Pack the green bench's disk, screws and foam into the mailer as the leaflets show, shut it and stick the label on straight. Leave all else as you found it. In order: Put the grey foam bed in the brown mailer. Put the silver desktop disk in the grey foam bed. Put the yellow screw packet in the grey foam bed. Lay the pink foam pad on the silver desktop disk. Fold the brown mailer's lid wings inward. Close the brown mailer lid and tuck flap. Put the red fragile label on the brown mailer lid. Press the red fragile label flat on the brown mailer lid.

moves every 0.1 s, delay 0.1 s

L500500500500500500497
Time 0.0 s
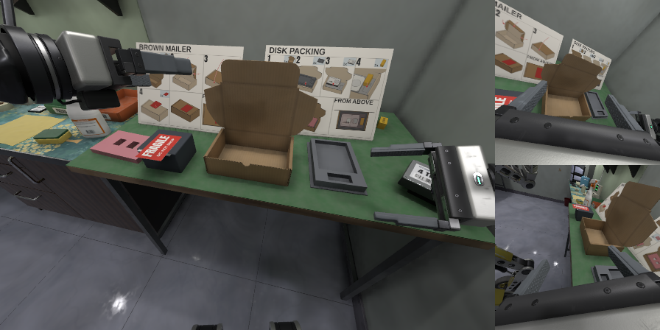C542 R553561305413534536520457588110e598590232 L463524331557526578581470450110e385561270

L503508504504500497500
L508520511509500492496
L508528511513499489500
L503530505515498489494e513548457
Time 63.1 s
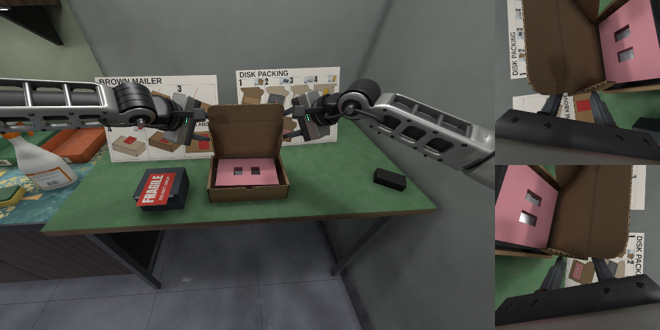C542 R521570369448562559464421550049e602548287 L469570365544562565471578445049e391519285

hold
L502502500
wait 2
R498506491 L503506491
R499511481 L503511481
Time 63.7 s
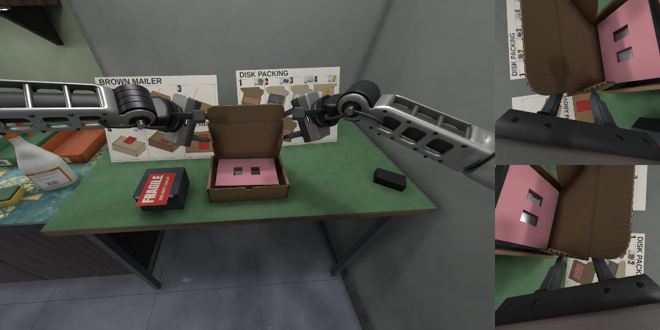C542 R521571368448562559464421550049e602548287 L469570365544562565470578445049e391519284

R499515477 L503514478e493510495
R500516479 L503516480e493510495
R500519481 L503519481e494512496
R500521483 L502520483
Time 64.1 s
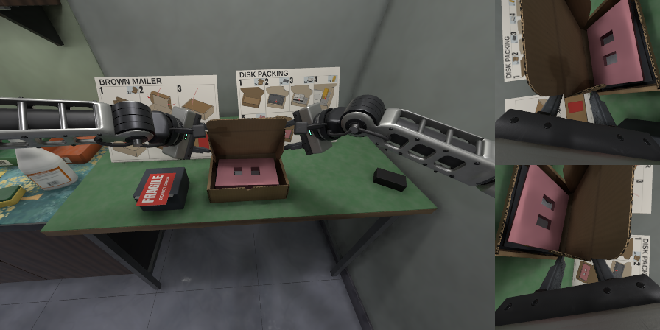C542 R522576360448561559464421550049e606550282 L470576357544562565470578445049e388523282

R500523485 L502521485
R501522488e505503492 L500519488
R500514492e503501495 L492503492498497500500
R501506497500500500519 L485485497496494501500
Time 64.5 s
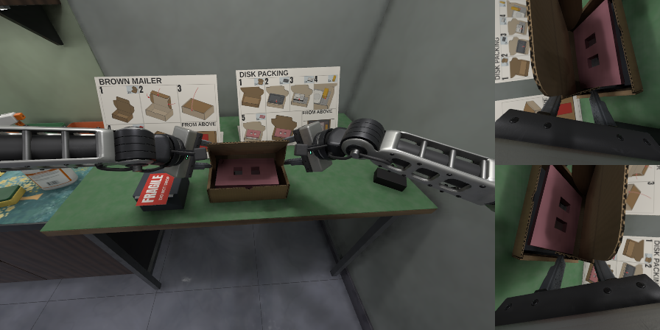C542 R522584353447562559464421550049e608553278 L471584350544562565470578445048e386529281

R503506497 L485471504493491502500
R506508495 L490466508491488503500
L496465508490487504500
R503502499 L502469506490487504500e521470512
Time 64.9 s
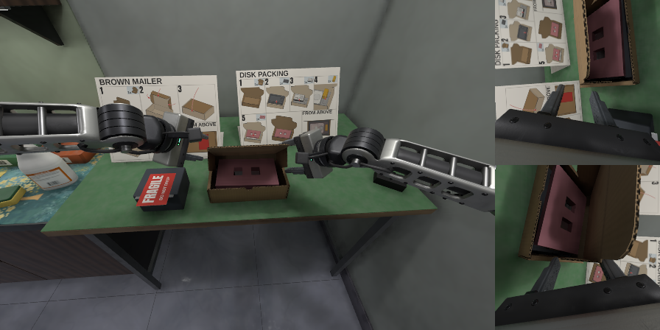C542 R523587352447561559464421550068e610554276 L465574351534569564476572435048e386521279

L515478502490486504500
L529486499490486504500
L539491496490487504500
R501501500499501500497 L541492495490487504500
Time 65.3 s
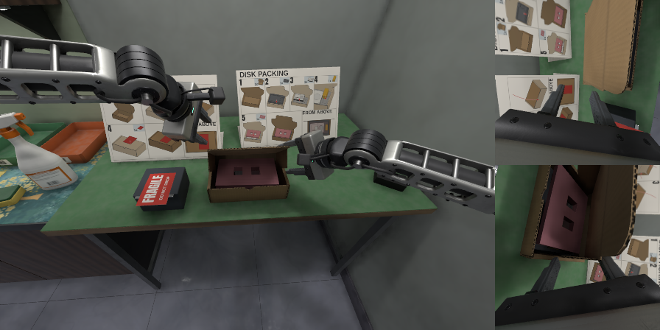C542 R523587351447561559464421550068e610553276 L471564352518580558487560421048e398509287

R497503501495505504497 L541492495490486504500
R493504502491510509497 L540494494491487504500
R493504503490512511500 L533501490493490503500
R496503503490512511500 L523508487495493502500
